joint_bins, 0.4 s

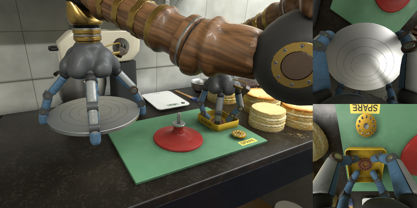R joints -65 46 89 57 -51 -68 -56, 632 83 37, 0 0 -100, 54 84 0, 56, tips 0 -37 179, 37 0 179, 0 38 179, -37 0 179. L joints 28 4 10 105 -1 -108 52, 463 531 168, 0 0 -100, 0 -100 0, 195, tips 0 117 173, 117 0 173, 0 -118 173, -119 0 173. Torso joints 686. Base. Camera -62 509 402, 90 -23 -37, -25 -97 1

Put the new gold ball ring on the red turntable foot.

98 132 143 176 132 106 112 86 128 123 128 133 128 128 128 133 128 123 128 128 128 128 128 129 128 127 128 255 128 128 128 128 128 128 128 128 128 128 128 128 127 128 128 128
